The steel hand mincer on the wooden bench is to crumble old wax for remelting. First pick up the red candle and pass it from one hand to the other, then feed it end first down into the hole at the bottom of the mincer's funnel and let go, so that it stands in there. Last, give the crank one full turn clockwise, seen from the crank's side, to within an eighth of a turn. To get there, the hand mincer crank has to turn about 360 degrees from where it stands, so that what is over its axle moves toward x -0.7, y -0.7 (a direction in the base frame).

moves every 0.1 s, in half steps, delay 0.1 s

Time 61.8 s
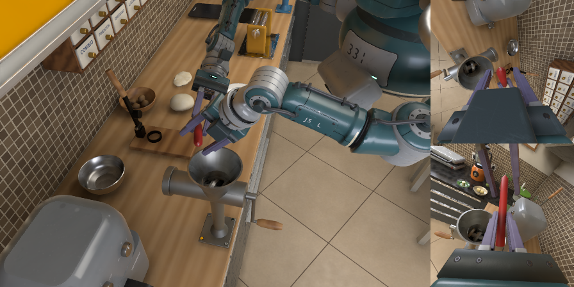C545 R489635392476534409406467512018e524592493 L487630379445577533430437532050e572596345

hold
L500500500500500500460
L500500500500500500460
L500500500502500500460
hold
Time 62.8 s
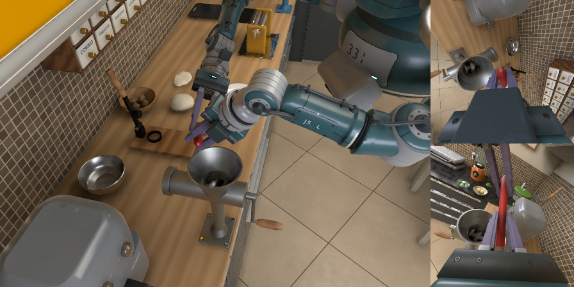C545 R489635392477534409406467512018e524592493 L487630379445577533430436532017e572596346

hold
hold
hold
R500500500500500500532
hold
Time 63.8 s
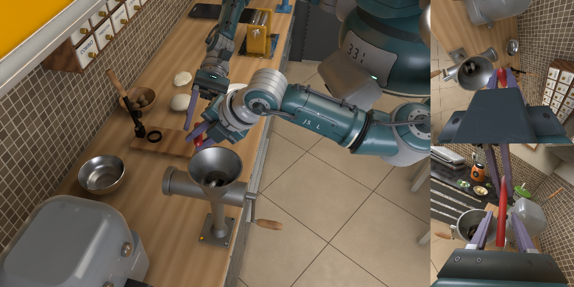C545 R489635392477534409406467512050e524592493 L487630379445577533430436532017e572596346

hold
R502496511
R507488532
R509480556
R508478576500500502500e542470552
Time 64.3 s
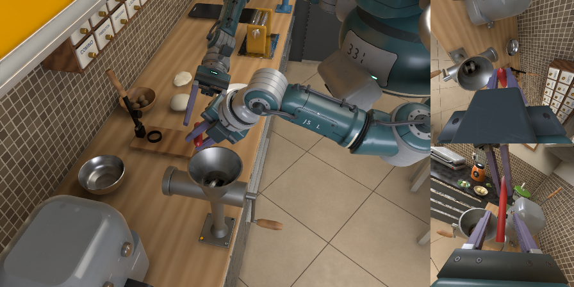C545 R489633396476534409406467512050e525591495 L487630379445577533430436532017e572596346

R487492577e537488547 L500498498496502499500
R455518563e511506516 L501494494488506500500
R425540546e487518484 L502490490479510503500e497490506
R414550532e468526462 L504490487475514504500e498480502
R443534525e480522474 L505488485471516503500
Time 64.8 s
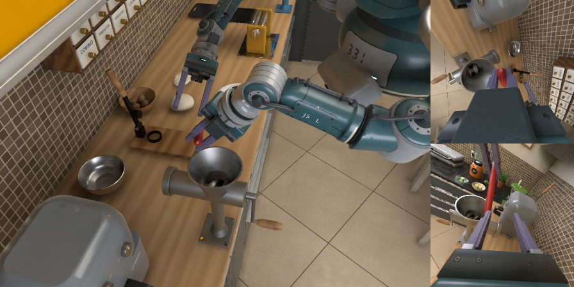C545 R478637412477534409406467512050e528590499 L488629377446580527433440543017e572594346

R496498522e508506512 L505486483469516503500
R543470521e540494549 L505486483467518503500
R564454517e555496560 L505486483467518503500
R567454511 L505484483467518503500
R561456508 L505486483467518505500
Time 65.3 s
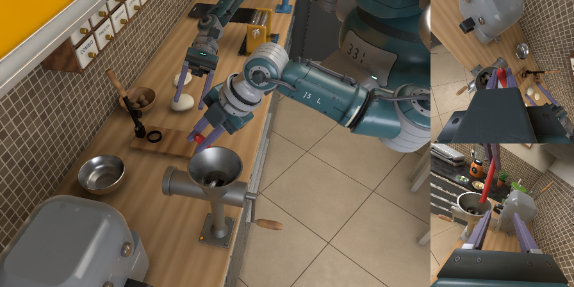C545 R485632416476534409407466512050e536591508 L489625373447584512443454568017e571588347

R554464507 L505494483467518505500
R546468506 L503510482469518503500
R532478503 L502530486475514502500
R516490503 L501554492486508502500
L501568496
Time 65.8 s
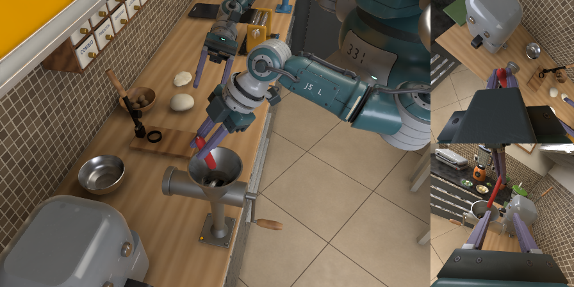C545 R495625418476534409407466512050e545593514 L489630369446584500453470583017e572589346

L500568498498502500500
L500554500
L500542500
L502528500
L500514500
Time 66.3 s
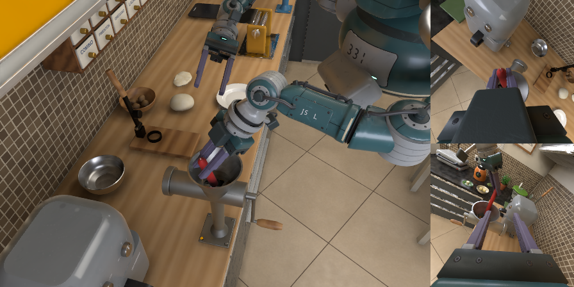C545 R495625418476534409407466512050e545593514 L489643369446584499454471584017e572596346

L500504500
hold
hold
L500502500
L500506500
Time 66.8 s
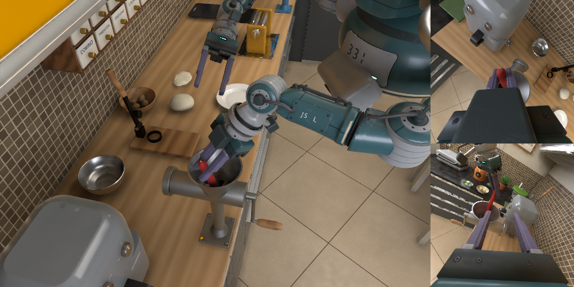C545 R495625418476534409407466512050e545593514 L489643369446584499454471584017e572596346

L500510500
L500510500
L500510500
L500512500
L500512500
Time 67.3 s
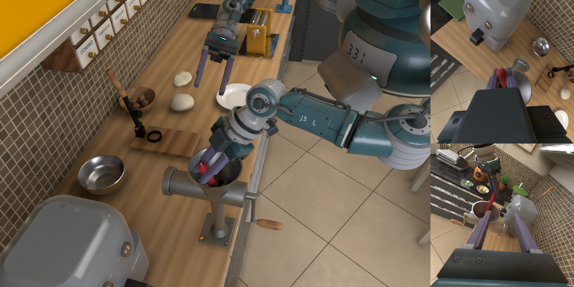C545 R495625418476534409407466512050e545593514 L489646369446584499454471584017e572598346

L500500500
hold
hold
hold
hold
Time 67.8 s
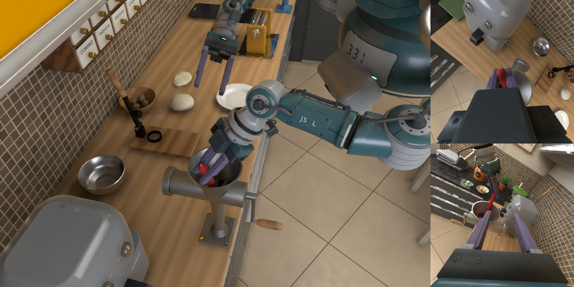C545 R495625418476534409407466512050e545593514 L489646369446584499454471584017e572598346

hold
L500500500500500500527
hold
hold
hold
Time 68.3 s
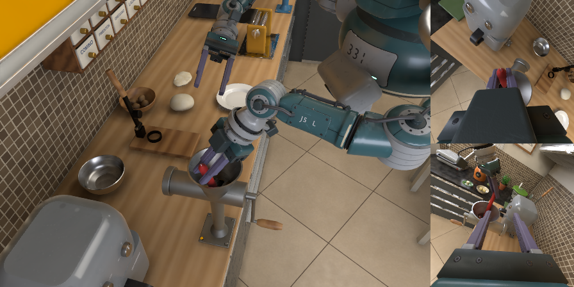C545 R495625418476534409407466512050e545593514 L489646369446584499454471584017e572598346

hold
hold
hold
hold
L502500500500500500524
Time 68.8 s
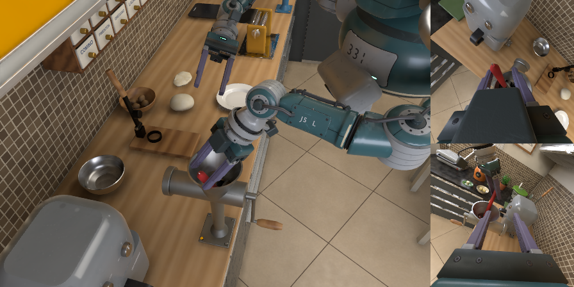C545 R495625418476534409407466512050e545593514 L489646369446584499454471584044e572598346

L510486500
L524464500
L544448501500502500500
L564444503498508500500
L576478507497518495500
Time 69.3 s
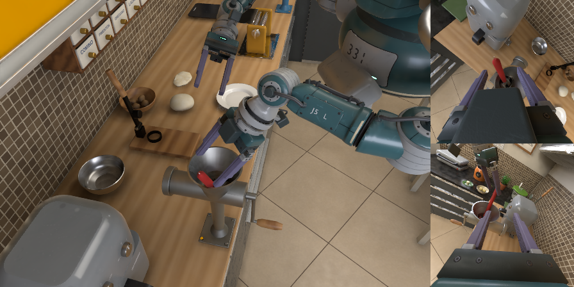C545 R495625418476534409407466512050e545593514 L497637369445584500456471585068e576594339

L582530510497528493500
L581574512497536491500
L579594511495540491482e551540460
L575596511495540491500e548534467
L575594511495538491500
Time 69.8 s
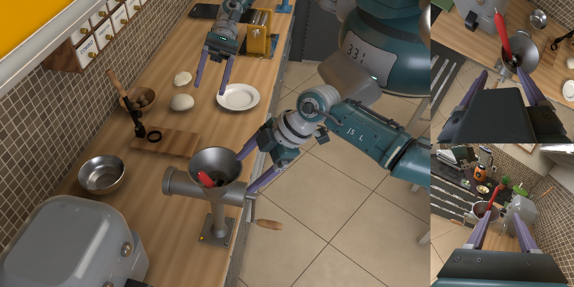C545 R495625418476534409407466512050e545593514 L515650372451586510478476594068e586600330

L573598510495538491500
L567600509495538493500
L556604505497536493500
L542608503497534493500
L528612501497530493500
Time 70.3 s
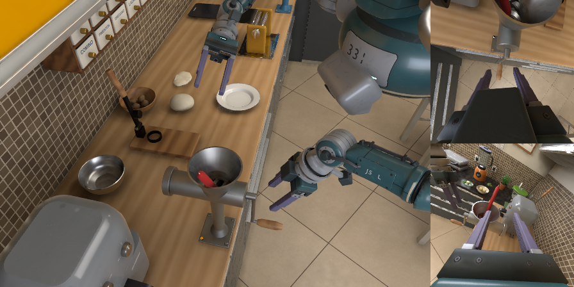C545 R495625418476534409407467512050e545593514 L531675374461590522508480598050e596610326

L520614501497526495500
L507604505496520497500e487536530
L498594510496514497500
L487578514
L486566514500502500500
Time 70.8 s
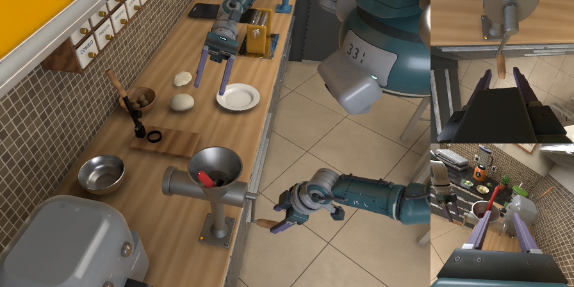C545 R495625418476534409407466512050e545593513 L534701375469591526525481595050e595619332

L484552513
L484542510
L488528508
hold
hold
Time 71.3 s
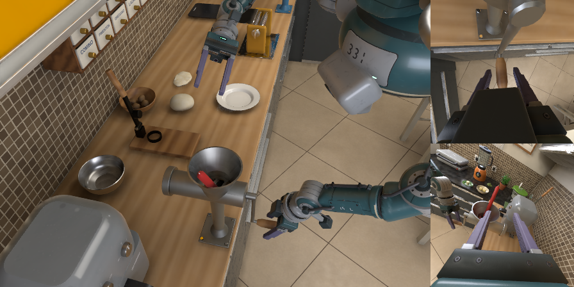C545 R495625418476534409407466512050e545593513 L530712378469591526525481595050e591626342

hold
L500500500498500500497
hold
hold
hold
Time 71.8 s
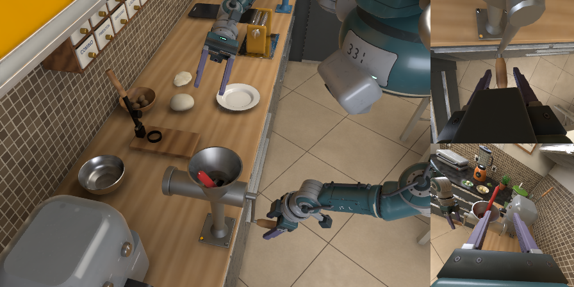C545 R495625418476534409407466512050e545593514 L530712378469592526525482595047e590626342

L500500500502500500497
hold
L500500500500500500497
hold
L500500500500500500497
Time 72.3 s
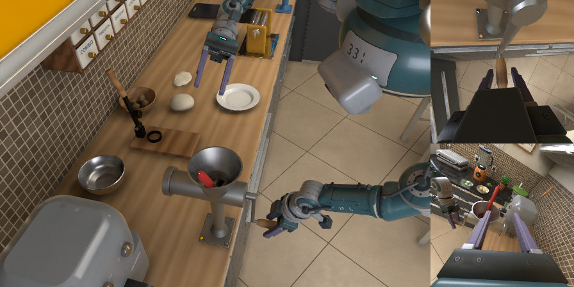C545 R495625418476534409407466512050e545593514 L530712378469591526525482595041e591626342

hold
L500500498500500500497
hold
L500500500500500500497
hold
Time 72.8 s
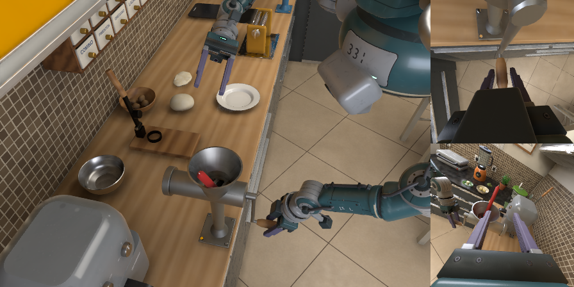C545 R495625418476534409407466512050e545593514 L530712378469591526525482595032e591626342

L500500500500500500497
hold
L500500500500500500497
hold
L500500500500500500497
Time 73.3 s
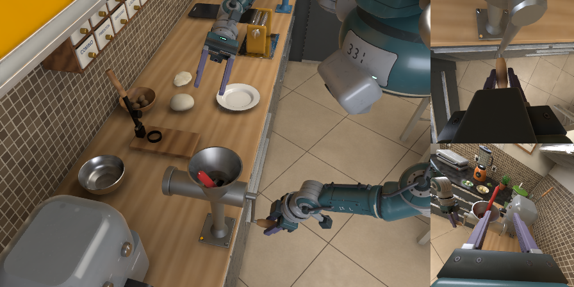C545 R495625418476534409407466512050e545593514 L530712378469591526525482595026e591626342

hold
L500500502500502500497
hold
L500500498
L496498487498500500500
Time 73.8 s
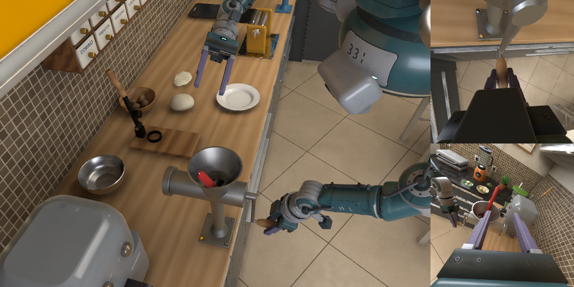C545 R495625418476534409407466512050e545593513 L530712378469591526526482595023e591626342

L490496472496502499500
L486490451494502501500
L482484436491500503500
L480472428491500503500
L478460423489500502500
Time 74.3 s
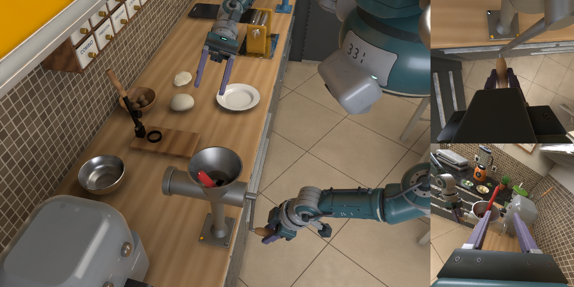C545 R495625418476534409407466512050e545593514 L528710369469592522527486595023e590625340

L480448428489500502500
L482438436491498503500
L485430447493500503500e504454464
L489422458493500503500
L492418472493500503500
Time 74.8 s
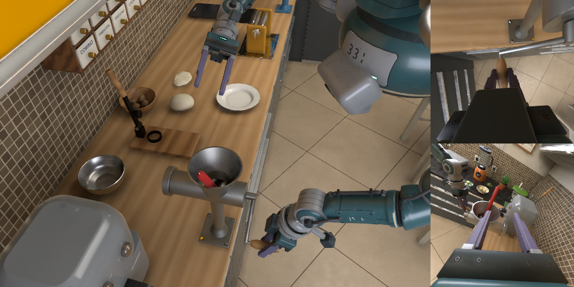C545 R495625418476534409407466512050e545593514 L523694353467593514527495596023e591613331

L496416485
L500416500
L504418515500500500497
L509418532502500498500
L512426547506502499500
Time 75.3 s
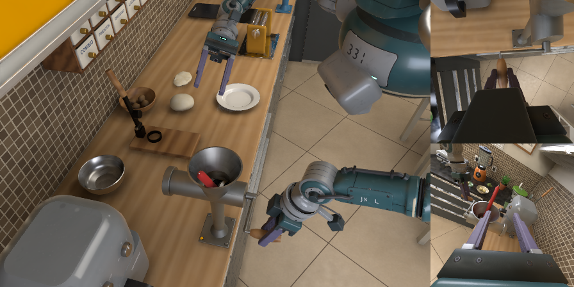C545 R495625417476533409407466512050e545593514 L523673351466593510526499597023e594603325

L518434564509502497500e495466495
L522444577512502498500
L525458591513502496500
L527474596515502494500
L528488598517502495500
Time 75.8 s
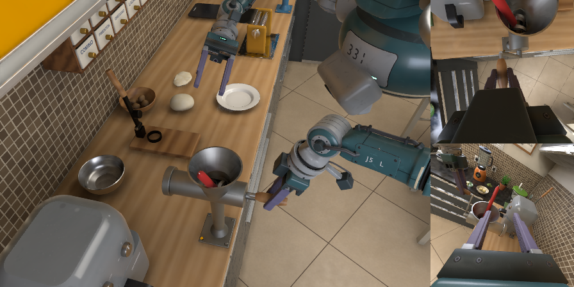C545 R495625417476533409407466512050e545593514 L527658366466593514526495596023e592596325

L528498598517502495500
L527510596515500494500
L525520591513500494500
L524530585513500496500
L523538581515502496500
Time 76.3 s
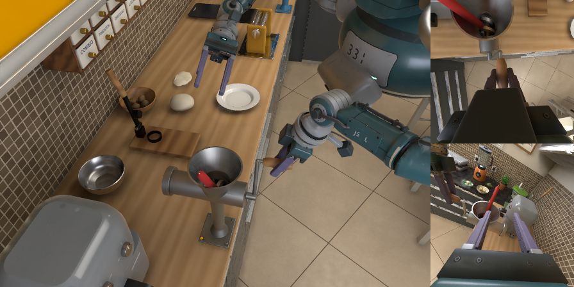C545 R495625418476534409407466512050e545593514 L533659388469592524526484595023e586600330

L520550572513500496500
L519560566513500496500e485540528
L515570555511500498500
L513574543509500497500
L509580530507500497500
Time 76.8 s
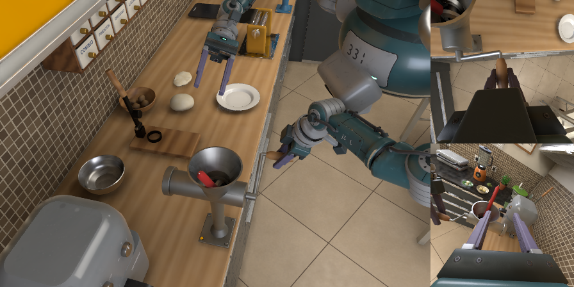C545 R495625418476534409407466512050e545593514 L537674402471590532526475593023e583611337

L507584517505500497500
L502586502
L498588488
L493584470
L489578456498500502500
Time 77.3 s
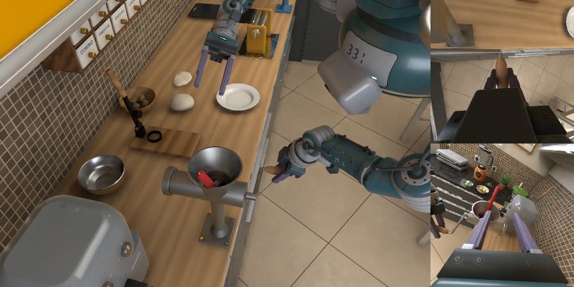C545 R495625418476534409407466512050e545593514 L537695404472590535525472593024e586622342

L486572439496500501500
L482564426491500503500
L480550415489500502500e500496498
L478538411489500502500e499492494
L478524411488500502500
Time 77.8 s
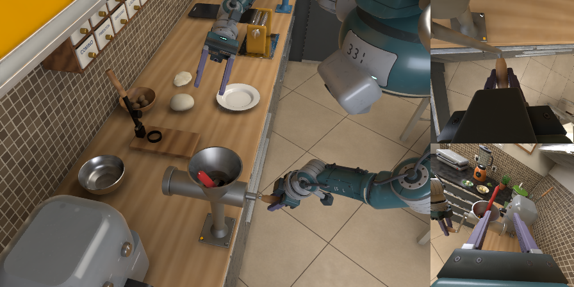C545 R495625418476534409407466512050e545593514 L534709392471590532527475593023e587625343

L481512422489498502500
L484504437492498501500
L488500451494500501500
L495498471
hold
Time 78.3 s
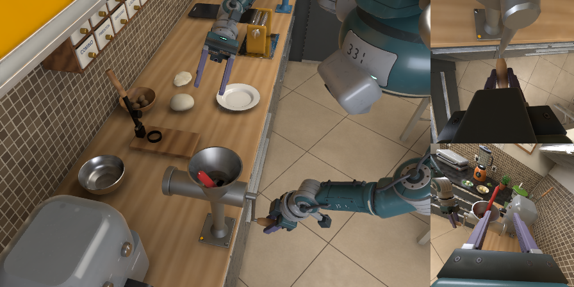C545 R495625418476534409407466512050e545593514 L530712378470592526527482595023e587623342

hold
L500500498
hold
hold
hold
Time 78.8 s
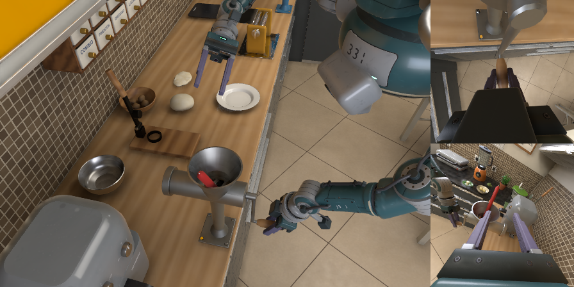C545 R495625418476534409407466512050e545593514 L530712378469592526527482595023e588623342

hold
L500500498500500500526
hold
hold
hold
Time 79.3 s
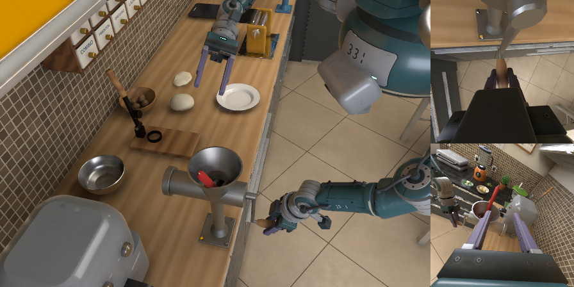C545 R495625418476534409407466512050e545593514 L530712377469592525527483595030e588623342

hold
hold
hold
hold
L502490498
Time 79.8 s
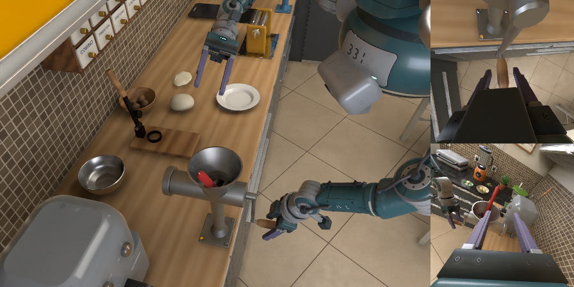C545 R495625418476534409407466512050e545593514 L530712377469592526527482595049e588623342

L510472489
L519450481
L528436478
L536434480
L546440479
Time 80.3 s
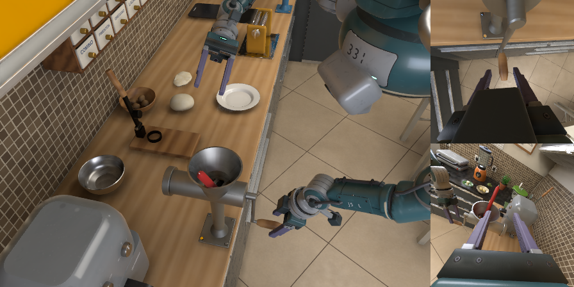C545 R495625418476534409407466512050e545593514 L535700373469592525527483595049e593616331

L552450480
L553462485
L549470488
L542478489
L530484491
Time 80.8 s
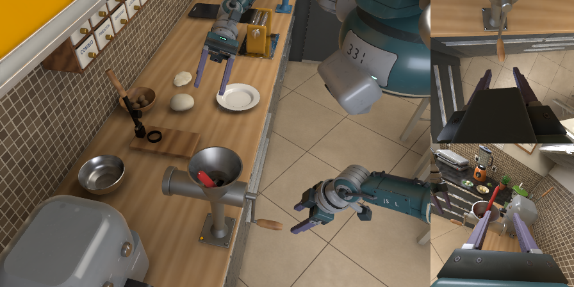C545 R495625418476534409407466512050e545593514 L547691369469592525527483595049e604610323

L517492497
hold
hold
hold
hold
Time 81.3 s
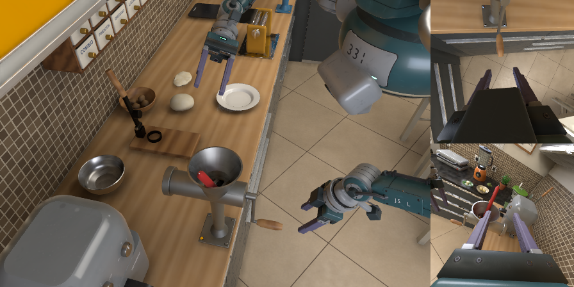C545 R495625418476534409407466512050e545593514 L549690369469592526527482595049e606610322

hold
hold
hold
hold
hold
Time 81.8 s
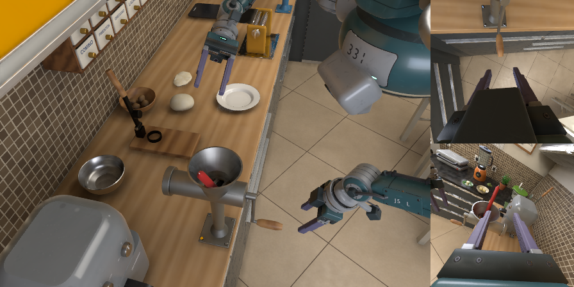C545 R495625418476534409407466512050e545593514 L549690369469592526527482595049e606610322

hold
hold
hold
hold
hold
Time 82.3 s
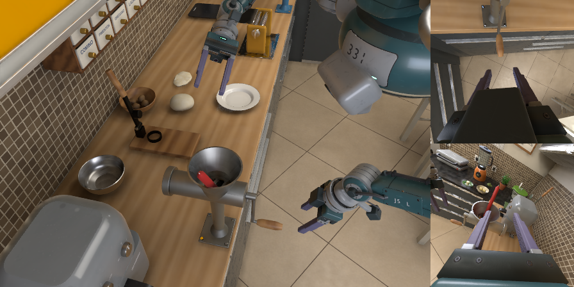C545 R495625418476534409407466512050e545593514 L549690369469592526527482595049e606610322

hold
hold
hold
hold
hold
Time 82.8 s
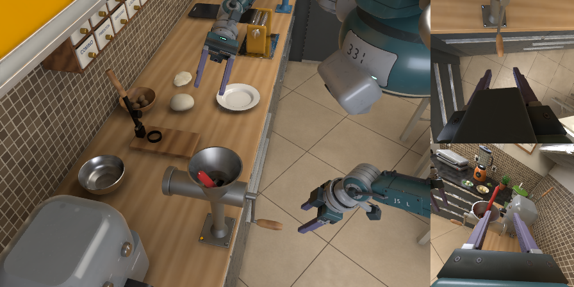C545 R495625418476534409407466512050e545593514 L549690369469592526527482595049e606610322

done
